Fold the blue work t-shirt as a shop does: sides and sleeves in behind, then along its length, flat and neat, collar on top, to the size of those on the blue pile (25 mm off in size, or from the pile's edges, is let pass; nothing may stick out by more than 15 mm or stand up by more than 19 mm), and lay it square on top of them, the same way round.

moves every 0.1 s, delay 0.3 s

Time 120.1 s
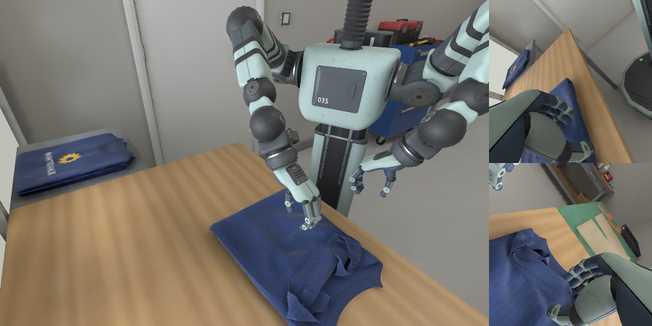C532 R531590358500600500566500425037t513515605i517564605m503564605r490564603e501509438 L577591381507600495580492441038t513486605i518436606m503435605r490435602e630487394

B465446539
B467449536
B469453533
B472457530
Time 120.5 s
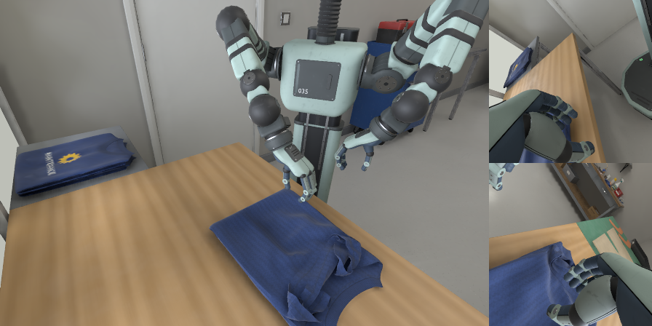C532 R533590379500600499575500434037t513515605i517564605m503564605r490564603e493509454 L575590408508600496587491452038t513486605i518436606m503435605r490435602e626487427

B475463527
B479469522
B484476517
B489484512
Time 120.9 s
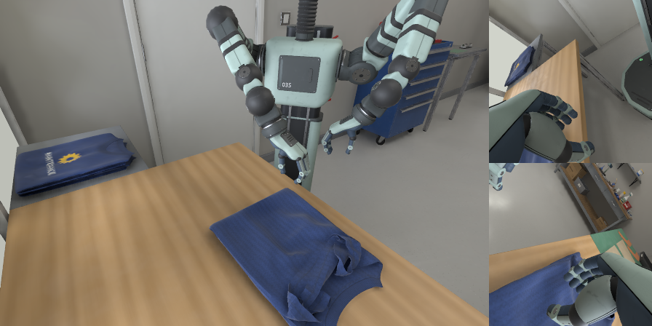C532 R532590396500600500581500442037t513515605i517564605m503564605r490564603e485510467 L571591429508600497592491461038t513486605i518436606m503435605r490435602e620487454

B494492507
hold
hold
hold
